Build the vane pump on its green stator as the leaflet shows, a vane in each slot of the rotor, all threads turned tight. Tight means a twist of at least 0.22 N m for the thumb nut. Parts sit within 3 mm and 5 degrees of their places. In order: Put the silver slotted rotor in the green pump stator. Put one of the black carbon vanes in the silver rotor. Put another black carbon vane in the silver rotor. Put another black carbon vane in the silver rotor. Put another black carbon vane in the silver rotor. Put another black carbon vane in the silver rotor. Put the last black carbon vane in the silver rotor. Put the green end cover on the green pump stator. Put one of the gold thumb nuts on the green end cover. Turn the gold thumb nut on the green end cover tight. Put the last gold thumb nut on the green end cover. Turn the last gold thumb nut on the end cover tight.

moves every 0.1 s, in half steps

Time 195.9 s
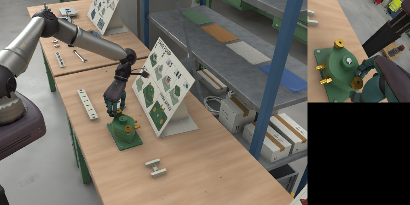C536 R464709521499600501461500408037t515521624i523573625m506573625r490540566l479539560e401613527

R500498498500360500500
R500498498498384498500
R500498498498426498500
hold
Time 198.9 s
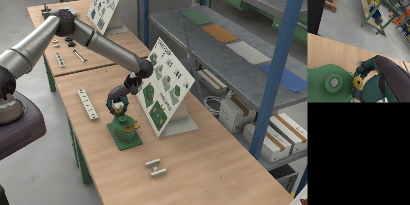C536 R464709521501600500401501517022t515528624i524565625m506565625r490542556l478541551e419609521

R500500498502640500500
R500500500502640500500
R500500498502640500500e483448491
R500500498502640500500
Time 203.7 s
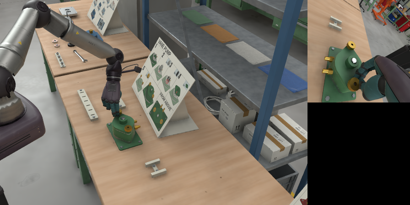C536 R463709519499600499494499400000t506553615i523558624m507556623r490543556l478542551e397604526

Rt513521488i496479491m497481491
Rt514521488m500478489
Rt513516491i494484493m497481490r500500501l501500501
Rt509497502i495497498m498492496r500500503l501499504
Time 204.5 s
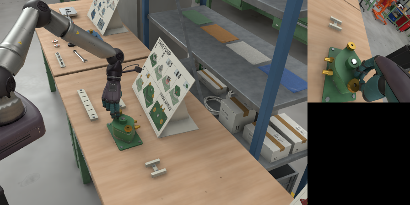C536 R463709519499600499494499400009t504547617i524571625m506571625r490541563l479539558e397603526

Rt515454507i500502500r500500502
Rt519453506
Rt522451505r500500502
Rt526453503r500499501
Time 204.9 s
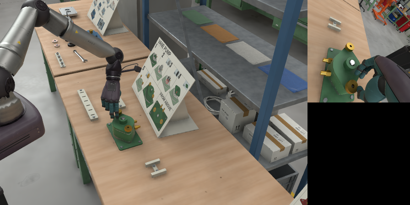C536 R462708518498600500494500400029t504529622i524573625m506573625r490541565l478539560e396602526

Rt526462500r500499501
Rt498511501
Rt488525502
Rt489524501
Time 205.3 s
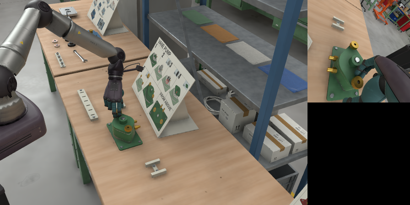C536 R464709521499600500494500400050t521508625i524572625m506572625r490540566l478539560e397604526

Rt495513499m500501500
Rt498505499
Rt499503500i500496500m500496500
Rt499503500
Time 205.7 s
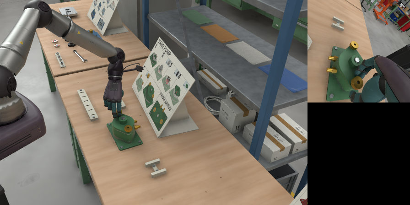C536 R464709521499600500494500400035t515521624i524571625m506571625r490540566l478539560e397604526

R502500498t500504500i500496500m500495500
Rt500504500i500495500m500495500
Rt500504500i500496500m500495500
R500500498t500504500i500495500m500500501
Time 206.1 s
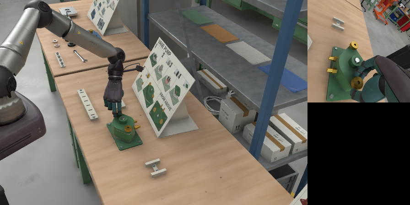C536 R464709521499600500494500400026t515525624i524566625m506566626r490540566l478539560e397604526

Rt500504500i500495500m500501500
Rt500501500i499500500m500499500
Rt501513496i499494498m500491497r500500499l500501499
Rt502526491i498487496m499485494r500500497l501500497
Rt504534485i497482493m499481491l501501497
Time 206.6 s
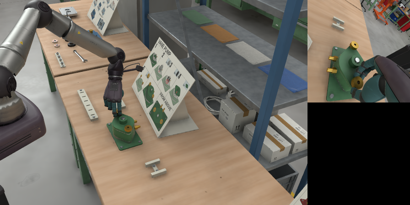C536 R464709521499600500495500400022t516528624i524565625m506565625r490540565l479539558e397604526

Rt503533486m499482492r500500497
Rt503533486i497482494m500482492r500500497l501500498
Rr500500497l500500498
Rr500500497l500500498
hold
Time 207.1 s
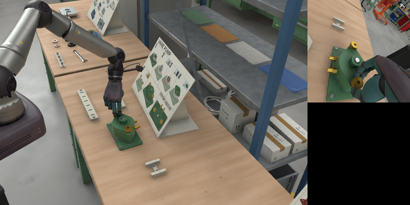C536 R464709521499600500495500400021t516529624i524564625m506565625r491540560l479540554e397604526

Rr500501497l500501498
hold
hold
R500500498500504500500r499501498l500501498
R500500498500512500500
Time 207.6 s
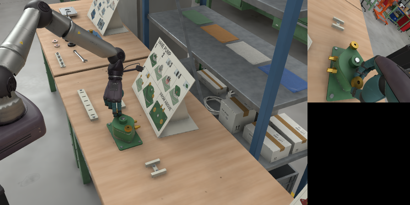C536 R464709521500600500494500400021t516529624i524564625m507565625r490541557l479541552e397604526

R500500498500518500500
R500500498500522500500r500502499
R500500498502526500500
R500500498502528500500
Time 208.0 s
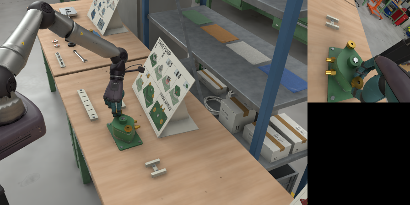C536 R465709521500600499483499401021t513529624i524564625m507565625r490543556l478542551e400605526

R498500498502530500500
R498500498500528500500
R498500500500520500500t509534486m498481491
hold
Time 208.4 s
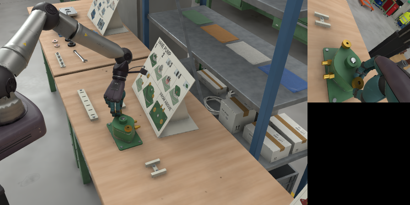C536 R465709521500600499468499405020t510529623i524563625m507566625r490543556l478542551e404605526

R496500499502506500500
Rt512533486m499480491
hold
hold
Rt507518495i498492497m501490496
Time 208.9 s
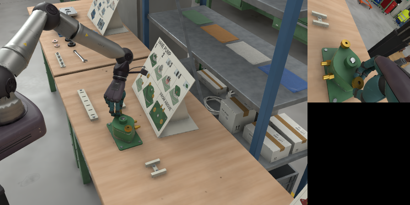C536 R465709521500600500466500406020t510529624i524563625m504565625r490543556l478542551e404605525

Rt499500500i499500500m501500500
Rt500498500i500502500m500502500
Rt500496500i500504500m500504500
Rt502492500i500508500m500508500r500499502l500499501
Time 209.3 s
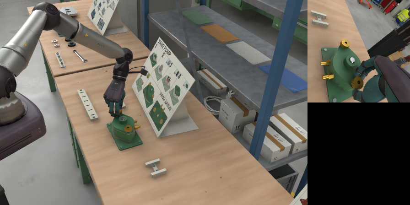C536 R465709521500600500466500406027t510526624i525566625m505568625r490543556l478542551e404605525

Rt504493500i499509500m501509500r500496503l501497503
Rt504496500i499508500m501508500r500499505l501498505
Ri499506500m501505500r500499504
Rm501503500r500500506l500500502
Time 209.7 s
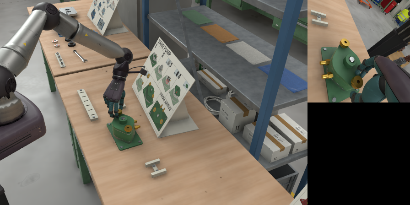C536 R464709521500600500466500406041t514520624i523575625m506577625r490541561l479539556e404605525

Rl500501503
Ri500501500m501500500r500500504
Rt501501501i500500501l500500502
Ri500499501m500499501l500500501
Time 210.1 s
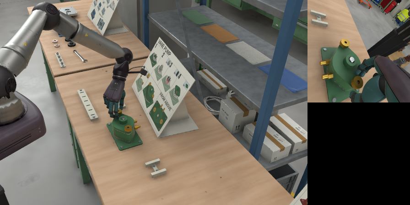C536 R464709521500600500466500406041t514520624i523575625m507578625r490540566l478540558e404605525

Rm500498500
R500498498t500492500i500508500m499504500l501500501
R500480498t500480500i500522499m499516500
R501458496t500470499i500537495m500528500
R497428493503496496500t500475498i500525497m500524500
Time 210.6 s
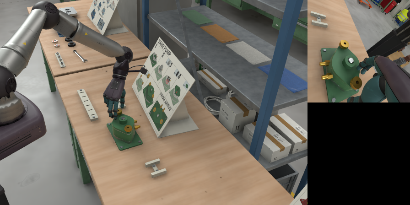C536 R464707521500600500466500406079t515502625i523598625m506593626r490540566l479539559e404603525

R490408486503490494500i501509499m500513499
R481410480506480489500i501497502
R473422471509472485500
R467440466511466482500
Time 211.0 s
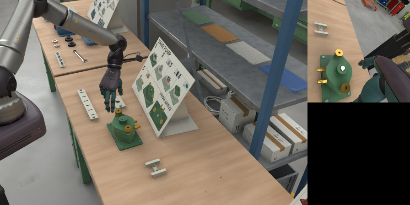C536 R462693519505600504475505403096t515488623i524606624m506606625r490540566l479539559e394591522

R466450462512464480500
R464458461512462480500
R466460462512464480500
R468462464511464482500
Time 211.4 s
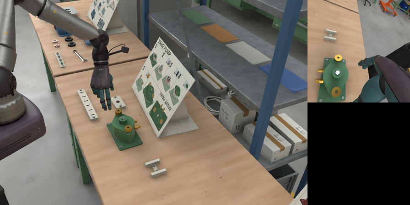C536 R457686514513598511494512401096t515488623i524606624m506606625r490540566l479539559e379578516

R469466466509468481500
R475472471507474485500
R479478478506480489500
R490486486503488492500
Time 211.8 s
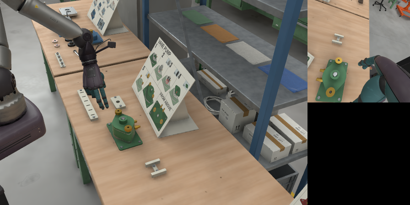C536 R452680509520596520514518403096t515488623i524606624m506606625r490540566l479539559e369571509

R495494491
hold
hold
hold
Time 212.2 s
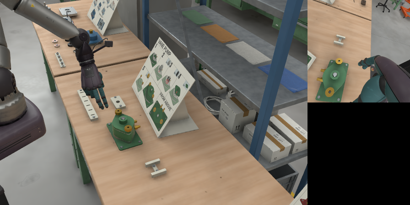C536 R452680509522595521517518403096t515488623i524606624m506606625r490540566l479539559e367570508

hold
hold
hold
hold
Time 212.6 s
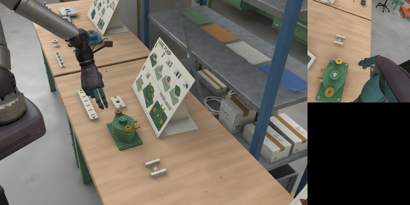C536 R452680508522595521517518403096t515488623i524606624m506606625r490540566l479539559e367570508

hold
